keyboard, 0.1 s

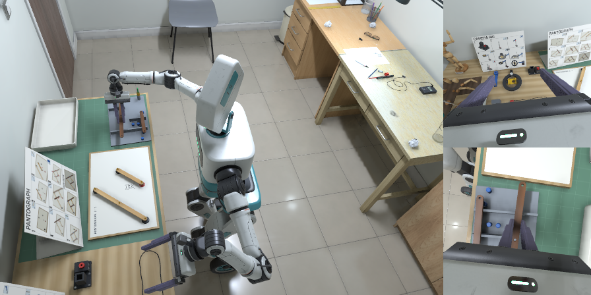R -443 1439 1284, 6 94 -33, -98 -1 -20, 19. L -148 1132 369, -81 56 -15, -20 -4 98, 128. Base. Camera 1510, 7 78 62, 100 -8 0

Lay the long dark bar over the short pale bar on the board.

R> r3 s23 e3 x19
